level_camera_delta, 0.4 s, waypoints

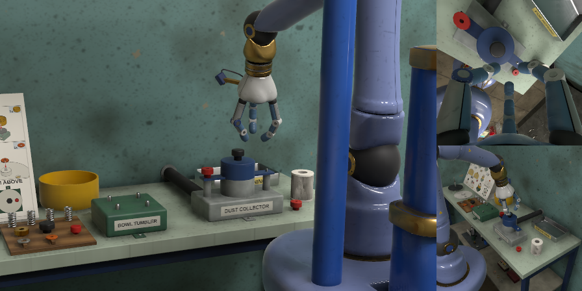R 87 331 1629, -2 96 27, 83 -14 54, 33, tips 0 -25 147, 22 12 146, -21 12 146. Base. Camera 521, 0 22 98, 100 -1 0

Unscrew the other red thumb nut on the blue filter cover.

R423496482498587504501t500500500i500500500m500500500 B500500500
